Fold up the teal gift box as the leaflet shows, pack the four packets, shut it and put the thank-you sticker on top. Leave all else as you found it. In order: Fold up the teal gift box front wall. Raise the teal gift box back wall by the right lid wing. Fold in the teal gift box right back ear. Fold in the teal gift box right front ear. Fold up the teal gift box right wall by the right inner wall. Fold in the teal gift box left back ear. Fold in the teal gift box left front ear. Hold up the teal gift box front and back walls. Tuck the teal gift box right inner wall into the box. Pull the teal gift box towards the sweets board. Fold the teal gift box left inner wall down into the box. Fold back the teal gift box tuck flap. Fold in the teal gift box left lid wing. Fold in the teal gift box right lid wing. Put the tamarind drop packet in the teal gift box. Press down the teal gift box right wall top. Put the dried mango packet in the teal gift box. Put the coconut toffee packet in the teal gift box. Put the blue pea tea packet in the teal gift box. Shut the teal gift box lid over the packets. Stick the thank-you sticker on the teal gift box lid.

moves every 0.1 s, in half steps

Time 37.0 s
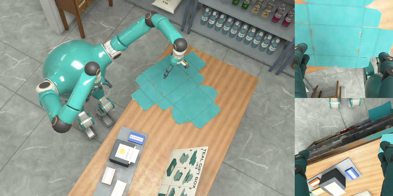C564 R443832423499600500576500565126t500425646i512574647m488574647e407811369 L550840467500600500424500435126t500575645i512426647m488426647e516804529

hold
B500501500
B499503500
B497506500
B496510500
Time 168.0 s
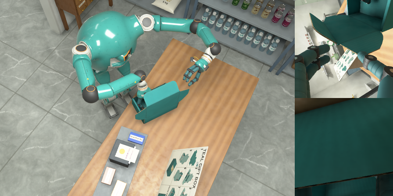C564 R514886427525588459593490534040t500471646i512528647m488528647e436822413 L568834443438536430546589506051t500535645i512467646m488466647e590843550

L542526483546474543500t500495500i500503500m500504500
L542530479554470552500t500497500e497488483
L535528475554470554500t500497500e497486474
Rt500497501 L531530473554468554500t500492498i500507499m500507499
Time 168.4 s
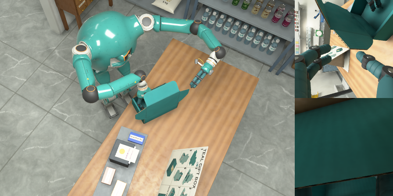C564 R514886427525588459593490534040t500471646i512528647m488528647e436822413 L576839439439539431507589545045t500532645i512469646m488469647e589841546

L530532471556466553500t500498500i500501500m500502500
L530536471556466553500t500494499i500505500m500505499
L529540470554466552500t500503501i500499501m500498500
L527546469554466552500
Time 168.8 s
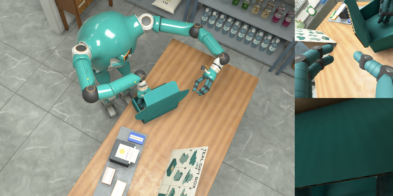C564 R514886427525588459593490534040t500471646i512528647m488528647e436822414 L582847433439542433461558572036t500526645i512473646m488473646e588841539

L523548467553466551500e490498462
L505540462542472541500i500499500
Rt500497500 L482530460532478530500
L462520461519488516500
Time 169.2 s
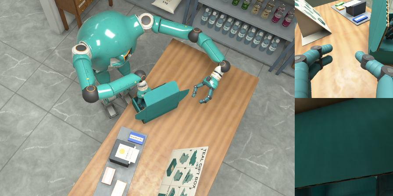C564 R514886427525588459593490534040t500471645i512528646m488528647e436821414 L583855426439544434433517573042t500530646i512471647m488471646e586841531

L454508472
Rt500498501i500502501 L453502508502502501500
L464502545502504501500
L472502546504508502500e512492547
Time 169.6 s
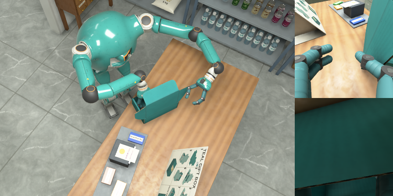C564 R514886427525588459593489534040t500471645i512528646m488528647e436822413 L575856425439545435432513573042t500530646i512471647m488471646e587842535

L478502531505512503500
L474502521507516504500
Rt500498501 L466504519509518504500
L460504513509518504500t500502500
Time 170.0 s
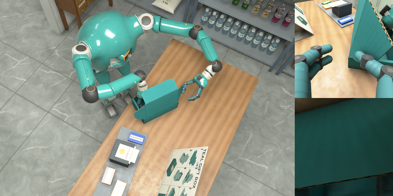C564 R514886427525588459593490534040t500471645i512528646m488528647e436822413 L567856433431546445441507580041t500529645i512471647m488471646e588841537

L454504506509518504500
L451502495509518504500t500504501
L452502489507514504500t500503501i500501500
Ri500502502 L459502484504508502500m500501500
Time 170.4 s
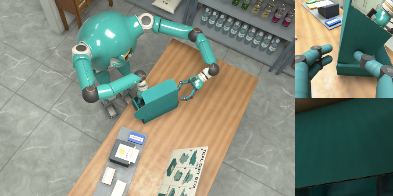C564 R514886427525588459593490534040t500471645i512528646m488528647e436822414 L558857434424547456450501587039t500527645i512471647m488471646e586841532

L464502482t500500501i500503500m500503501
L471502478t500498500m500501500
L475502478t500493499i500505499m500504499
Ri500503502 L481502479t500489497i500508498m500508498e496494487
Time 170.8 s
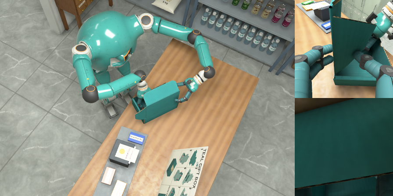C564 R514886427525588459593489534040t500471645i512528646m488528647e436822413 L551857430423547457452500588035t500526645i512474647m488473646e585842528

Rt500499502 L485502481t500494499i500505499m500505499
L487502482
L489502486t500497500i500503500m500502500
Rt500498501i500503501 L494502490t500497500i500504500m500503500
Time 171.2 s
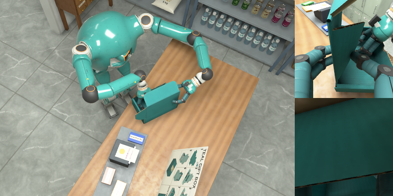C564 R514886427525588459593490534040t500472646i512528647m488528647e436822413 L548857427423547457452500588024t500520644i512479646m488478645e584841525

hold
Rt500498500 Lt500497500i500504500m500503500
Lt500495499i500505499m500504499
Lt500494498i500506498m500505499
